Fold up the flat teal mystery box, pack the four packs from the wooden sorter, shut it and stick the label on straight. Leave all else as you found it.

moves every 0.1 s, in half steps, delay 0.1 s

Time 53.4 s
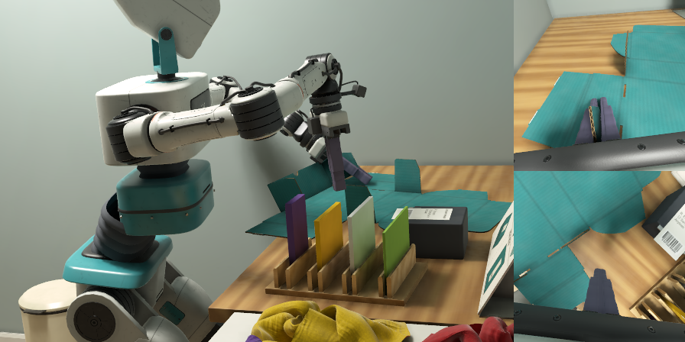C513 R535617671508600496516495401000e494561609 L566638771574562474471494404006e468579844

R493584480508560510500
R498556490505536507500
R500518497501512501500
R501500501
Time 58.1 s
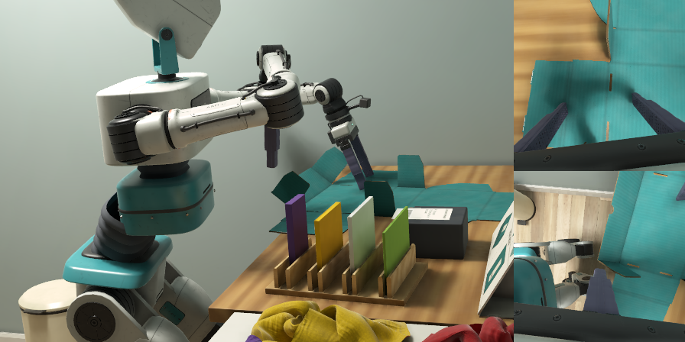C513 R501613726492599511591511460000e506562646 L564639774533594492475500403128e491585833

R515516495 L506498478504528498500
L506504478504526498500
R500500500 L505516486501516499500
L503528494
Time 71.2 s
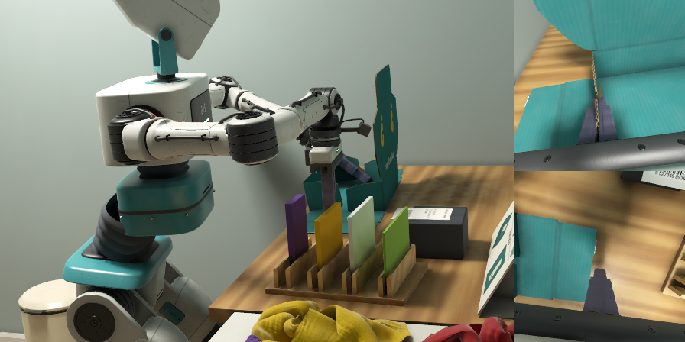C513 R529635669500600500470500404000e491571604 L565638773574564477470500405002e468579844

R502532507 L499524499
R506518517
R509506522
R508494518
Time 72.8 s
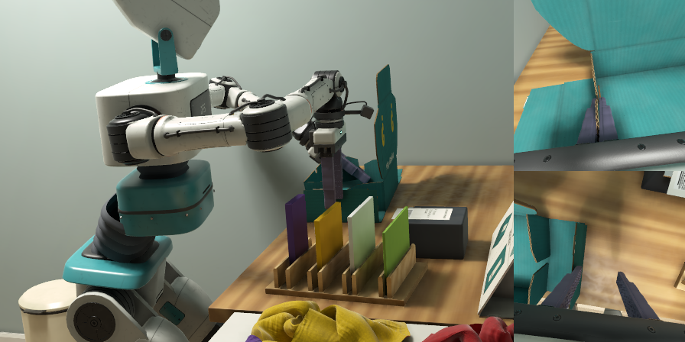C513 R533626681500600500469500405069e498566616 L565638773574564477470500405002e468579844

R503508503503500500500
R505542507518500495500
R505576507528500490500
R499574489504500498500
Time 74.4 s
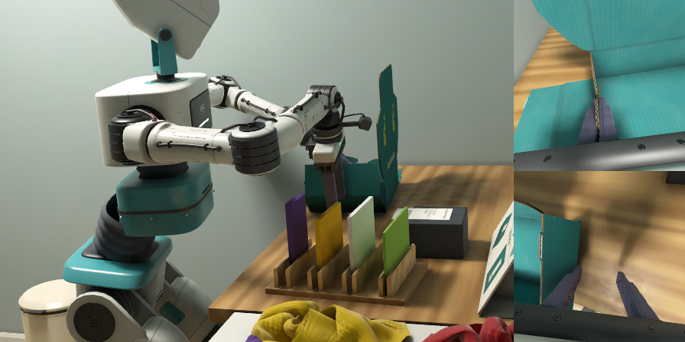C513 R535629688510595529471531409069e492576605 L565638773574563477470499405002e467579844

R523470575534500490500
R526478581522500493500
R529490581507500498492 L500526494
R532498575482500499500
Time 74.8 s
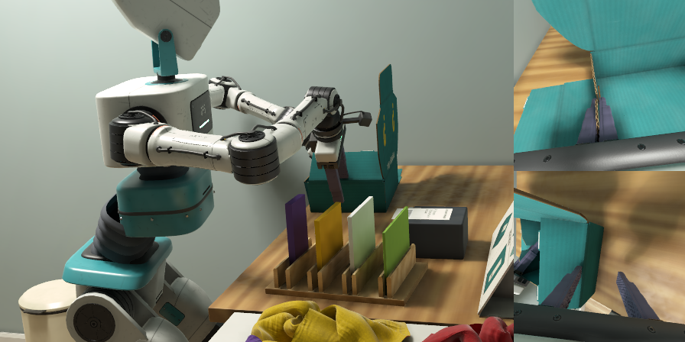C513 R540623704516585550474553419069e492580606 L565638773574563477470500405002e467579844

R534500566457502493487 L498526496
R536516538448506474500
R537530501444510454500
R539540484445514444500
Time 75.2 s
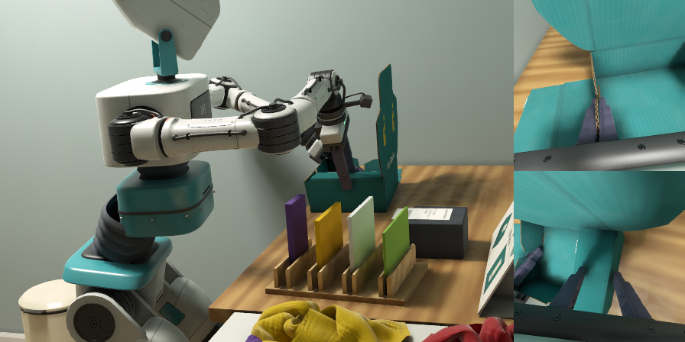C513 R547623717524593528476533409056e504570629 L565638773574563477470500404002e468579844

R538542486446516440500e510466599
R538542486451518439500
R535536483459518441473
R520530467476512461500
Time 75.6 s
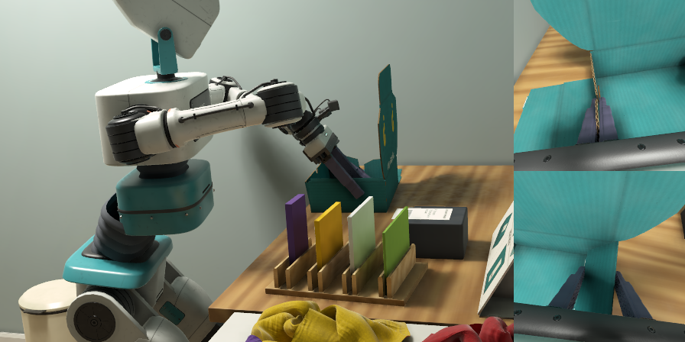C513 R554630715564576487474506404057e506562651 L565638773574564477471499404002e468579844

R506524449488504486490
R504524452493504499490 L500522500
R507524460490508505490
R507524469489508506490
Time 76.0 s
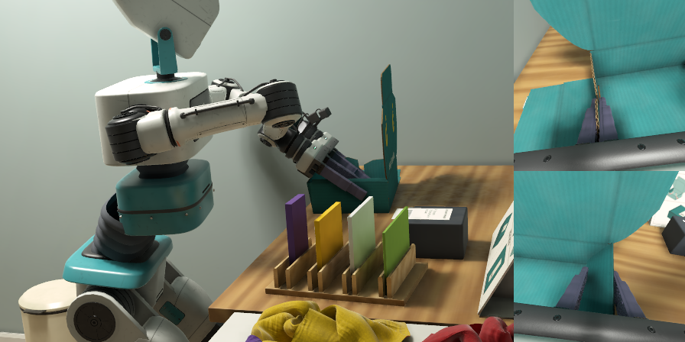C513 R555630712579559481473505404043e506563655 L565638772574564479473500404003e470581843

R507524471490508508490
R507524471492508506490
R507524474492508506490
R509524476493508507490
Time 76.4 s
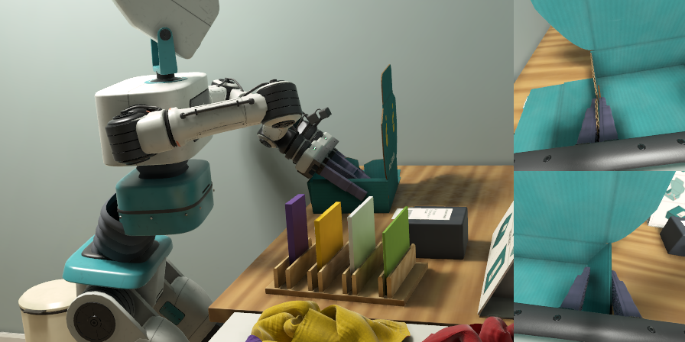C513 R555630711579559480473504404036e506563655 L565638772574564479473500404003e470581843

R507524477493508507490
R509522478495508506490
R509522481493508505490
R509522481493508505490e500504506
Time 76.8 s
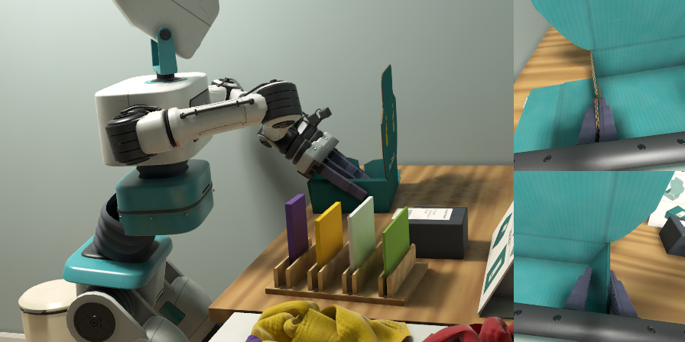C513 R555630710578559480473503404030e506563654 L565638772574564479473500404003e470581843

R511520483496508504490e500504506
R509520484496508504490e500508508
R509518484494508503490e500506508
R509518487494508503490
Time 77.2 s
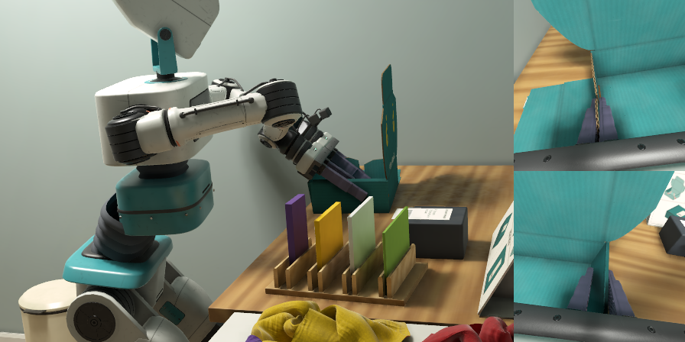C513 R555631710577560480473502404025e506563654 L565638772574564479473500404002e470581843

R509516487496510502490
R503502503500500500490
R503502503500500500490
R504502504497502500490
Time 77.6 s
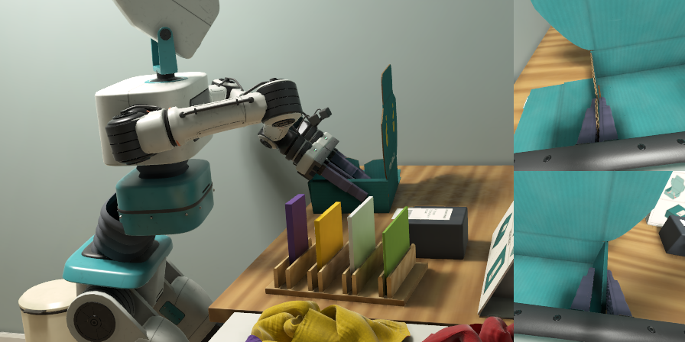C513 R555631709577560481474503403019e506562653 L565638772574564479473500404002e469580843

hold
R503504506
R502504504500502500494
R501502501500500500500
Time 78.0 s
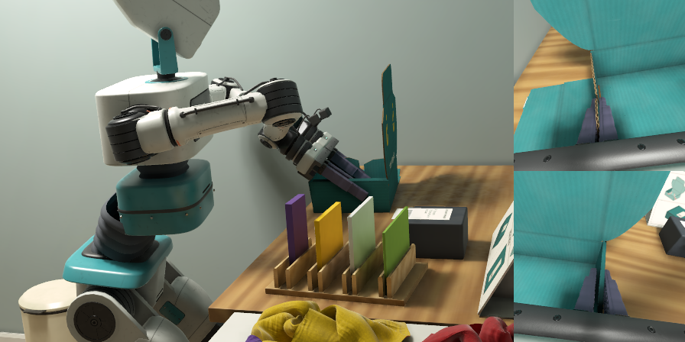C513 R555631709578560480474502403012e506562653 L565638773574564480473500404002e469580844

hold
hold
hold
hold
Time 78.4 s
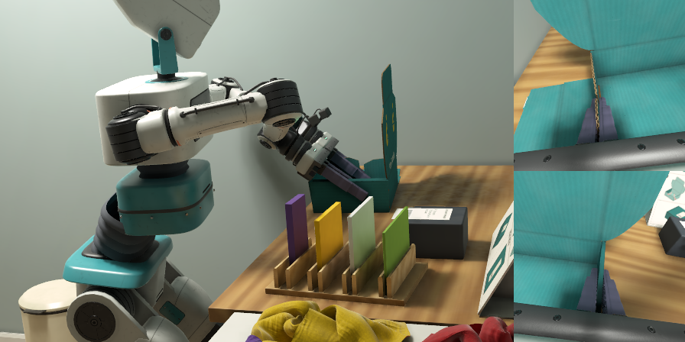C513 R555631709578560480474501403009e506562653 L565638773574564479473500404002e469580844

R501502501500500500500
hold
hold
hold
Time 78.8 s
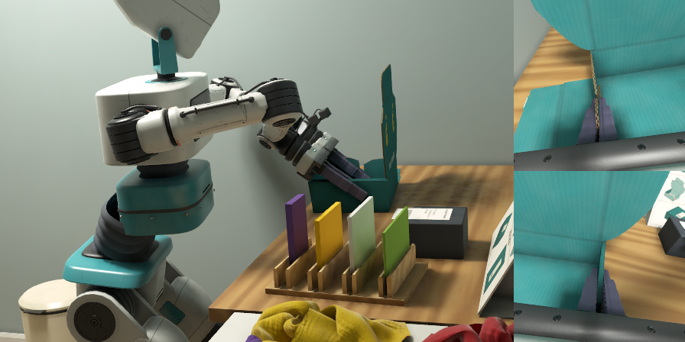C513 R554631709578560480474501403008e506562653 L565638773574563479473500404002e469580844

hold
R504502501501500501540
R504502501501500501540
R503502500500500500540
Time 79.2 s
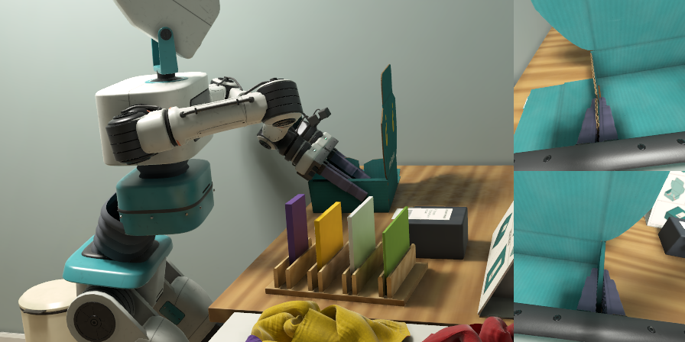C513 R554631709578560480474501403008e506562653 L565638773575563479473500404002e469580844

R503502500500500500540
R503502500501500501539
R501504499
hold
